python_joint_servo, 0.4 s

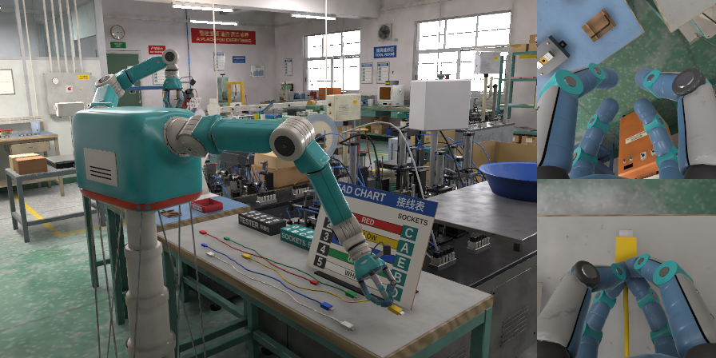R joints 40 94 -109 79 48 -39 -83, 173 -831 67, -12 -67 -73, -60 63 -49, 0, tips 0 -3 121, 6 0 123, 0 9 121, -10 0 122. L joints 99 77 -63 92 -68 113 -46, 427 345 510, 0 -1 -100, 0 -100 1, 24, tips 0 19 123, 19 0 123, 0 -19 123, -19 0 123. Torso joints 543. Base. Camera -849 -1359 628, 72 66 -21, 67 -74 -2
right.servo_j([0.700, 1.636, -1.905, 1.382, 0.834, -0.676, -1.457])
right.gripper.move(0.000)
right.move_thumb(0.000, -0.003, 0.121)
right.move_index(0.006, 0.000, 0.123)
right.move_middle(0.000, 0.009, 0.121)
right.move_ring(-0.010, 0.000, 0.122)
left.servo_j([1.735, 1.335, -1.098, 1.606, -1.179, 1.976, -0.808])
left.gripper.move(0.024)
left.move_thumb(0.000, 0.019, 0.123)
left.move_index(0.019, 0.000, 0.123)
left.move_middle(0.000, -0.019, 0.123)
left.move_ring(-0.019, 0.000, 0.123)
torso.move(0.543)
base.move(0.000, 0.000, 0.000)

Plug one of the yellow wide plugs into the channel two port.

right.servo_j([0.822, 1.847, -1.835, 1.756, 0.930, -0.820, -1.561])
right.move_thumb(0.000, 0.016, 0.106)
right.move_index(-0.026, 0.000, 0.095)
right.move_middle(0.000, -0.018, 0.099)
right.move_ring(0.019, 0.000, 0.098)
left.move_thumb(0.000, 0.018, 0.123)
base.move(0.000, 0.000, -0.001)
